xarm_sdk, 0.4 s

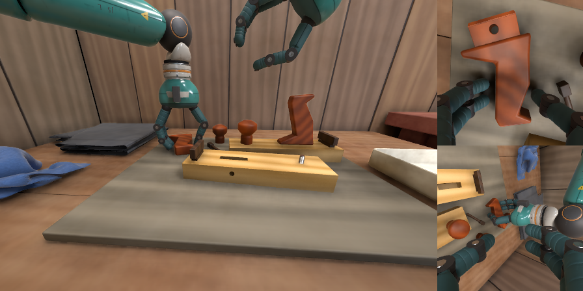R 498 -99 226, 26 72 -64, 22 61 76, 38, tips 0 -28 146, 12 27 147, -12 27 147. L 564 47 33, 1 0 -100, -1 -100 0, 52, tips 0 35 145, 12 -34 147, -12 -34 147. Base. Head -5 20. Camera 189 -9 156, 94 -9 -34, -10 -100 0
right.set_servo_cartesian([498.3, -98.7, 226.4, 130.1, 0.0, 160.0])
right.set_gripper_position(254)
right.move_thumb(0.0, -28.0, 145.8)
right.move_index(11.5, 26.8, 146.8)
right.move_middle(-11.5, 26.8, 146.8)
left.set_servo_cartesian([564.1, 46.8, 32.9, -179.9, -0.3, -0.5])
left.set_gripper_position(350)
left.move_thumb(0.0, 35.1, 145.4)
left.move_index(11.5, -34.1, 146.7)
left.move_middle(-11.5, -34.0, 146.6)
base.move(0.0, 0.0, 0.0)
head.move(-5.5, 19.9)

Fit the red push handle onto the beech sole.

right.set_servo_cartesian([498.4, -98.7, 226.2, 130.1, -0.1, 160.0])
right.move_thumb(0.0, -27.6, 145.5)
right.move_index(11.5, 26.3, 146.7)
right.move_middle(-11.5, 26.3, 146.7)
left.set_servo_cartesian([564.2, 46.9, 33.2, -179.9, -0.4, -0.4])
left.set_gripper_position(250)
left.move_thumb(0.0, 26.8, 145.4)
left.move_index(11.5, -26.0, 146.7)
left.move_middle(-11.5, -25.9, 146.7)
base.move(-0.2, 0.0, 0.0)
